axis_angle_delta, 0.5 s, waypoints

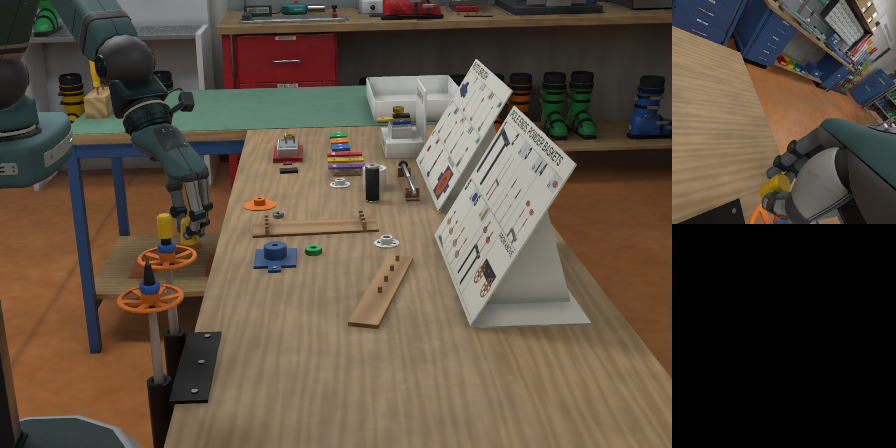R 472 -525 233, 0 0 -100, 60 -80 0, 13, tips 15 30 124, 25 57 126, 6 59 125. Base. Camera 644 -1673 631, 2 94 -33, 100 -3 -2

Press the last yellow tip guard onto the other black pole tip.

position: -5.1 -3.7 1.2; rotation: -0.01 0.02 -1.00 5.3; gripper: 0.0; thumb: 0.3 1.2 -0.3; index: -0.2 -0.8 -0.3; middle: 0.0 -0.4 -0.1
base: 0.0 0.0 0.0
